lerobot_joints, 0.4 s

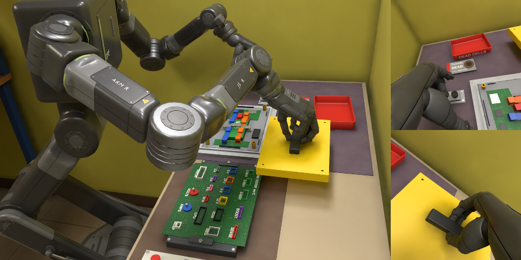R joints 68 38 -74 103 35 -85 77, 541 -165 83, 0 0 -100, 96 -27 0, 19, tips 15 29 124, 24 63 125, 6 63 125, -10 41 57, -22 41 52. L joints 19 33 -10 120 44 -80 36, 462 193 99, 0 -41 -91, -100 2 0, 70, tips 15 12 123, 15 -101 125, 6 -44 74, -10 -40 66, -21 -39 59. Torso joints 269. Base. Camera 362 -992 636, -7 85 -53, 99 2 -10
{"right_j1.pos": 68.3, "right_j2.pos": 37.8, "right_j3.pos": -74.5, "right_j4.pos": 102.7, "right_j5.pos": 34.5, "right_j6.pos": -85.1, "right_j7.pos": 77.4, "right_grip.pos": 20, "right_thumb_x.pos": 15.4, "right_thumb_y.pos": 29.5, "right_thumb_z.pos": 124.1, "right_index_x.pos": 23.8, "right_index_y.pos": 63.4, "right_index_z.pos": 125.4, "right_middle_x.pos": 6.3, "right_middle_y.pos": 63.5, "right_middle_z.pos": 125.3, "right_ring_x.pos": -10.2, "right_ring_y.pos": 41.5, "right_ring_z.pos": 56.6, "right_little_x.pos": -21.8, "right_little_y.pos": 41.3, "right_little_z.pos": 51.5, "left_j1.pos": 19.3, "left_j2.pos": 33.4, "left_j3.pos": -9.9, "left_j4.pos": 119.6, "left_j5.pos": 43.6, "left_j6.pos": -80.0, "left_j7.pos": 35.9, "left_grip.pos": 73, "left_thumb_x.pos": 15.1, "left_thumb_y.pos": 12.3, "left_thumb_z.pos": 123.0, "left_index_x.pos": 14.8, "left_index_y.pos": -101.5, "left_index_z.pos": 125.0, "left_middle_x.pos": 6.3, "left_middle_y.pos": -43.6, "left_middle_z.pos": 74.2, "left_ring_x.pos": -10.1, "left_ring_y.pos": -40.0, "left_ring_z.pos": 66.3, "left_little_x.pos": -21.5, "left_little_y.pos": -38.6, "left_little_z.pos": 59.5, "t1.pos": 269.3, "forward.pos": 0.0, "left.pos": 0.0, "turn_left.pos": 0.0}

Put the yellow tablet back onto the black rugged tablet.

{"right_j1.pos": 68.4, "right_j2.pos": 24.6, "right_j3.pos": -76.9, "right_j4.pos": 104.5, "right_j5.pos": 31.2, "right_j6.pos": -96.4, "right_j7.pos": 86.5, "right_grip.pos": 4, "right_thumb_x.pos": 17.1, "right_thumb_y.pos": 46.9, "right_thumb_z.pos": 118.8, "right_index_x.pos": 22.7, "right_index_y.pos": 55.5, "right_index_z.pos": 122.6, "right_middle_x.pos": 6.1, "right_middle_y.pos": 54.9, "right_middle_z.pos": 122.0, "right_ring_x.pos": -10.5, "right_ring_y.pos": 41.6, "right_ring_z.pos": 56.5, "right_little_x.pos": -21.7, "right_little_y.pos": 42.1, "right_little_z.pos": 50.7, "left_j1.pos": 19.2, "left_j2.pos": 33.4, "left_j3.pos": -9.9, "left_j4.pos": 119.6, "left_j5.pos": 43.6, "left_j6.pos": -79.9, "left_j7.pos": 35.9, "left_grip.pos": 73, "left_thumb_x.pos": 15.2, "left_thumb_y.pos": 12.4, "left_thumb_z.pos": 122.9, "left_index_x.pos": 14.8, "left_index_y.pos": -105.2, "left_index_z.pos": 123.6, "left_middle_x.pos": 6.3, "left_middle_y.pos": -43.6, "left_middle_z.pos": 74.2, "left_ring_x.pos": -10.3, "left_ring_y.pos": -40.1, "left_ring_z.pos": 66.6, "left_little_x.pos": -21.1, "left_little_y.pos": -38.6, "left_little_z.pos": 59.5, "t1.pos": 269.9, "forward.pos": 0.0, "left.pos": 0.0, "turn_left.pos": 0.0}
